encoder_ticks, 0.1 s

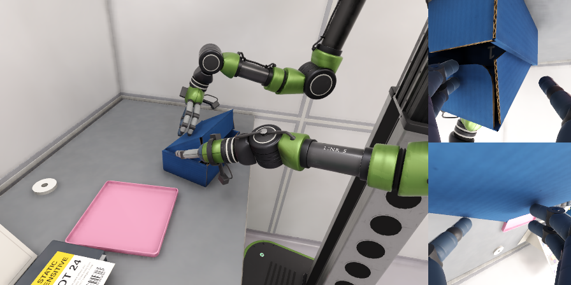R joints -29 3 102 -5 -84 -91, 466 75 115, -3 64 -76, -60 60 53, 71, tips 0 -44 146, 12 44 146, -12 43 147. L joints -13 -42 118 -67 -21 -39, 377 141 112, 70 -51 -50, 61 80 4, 99, tips 0 59 145, 12 -57 147, -12 -58 146. Torso joints 752. Base. Camera 108 674 512, 33 -78 -53, -91 -42 6
1718,2087,3207,1996,1094,1013,71,0,-44,146,12,44,146,-12,43,147,1902,1568,3395,1286,1814,1606,99,0,59,145,12,-57,147,-12,-58,146,752,0,0,2048

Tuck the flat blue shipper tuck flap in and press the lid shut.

1688,2043,3238,1939,1163,1047,72,0,-45,146,12,45,146,-12,44,147,1899,1570,3397,1287,1807,1608,98,0,59,145,12,-58,147,-12,-55,147,752,0,0,2048
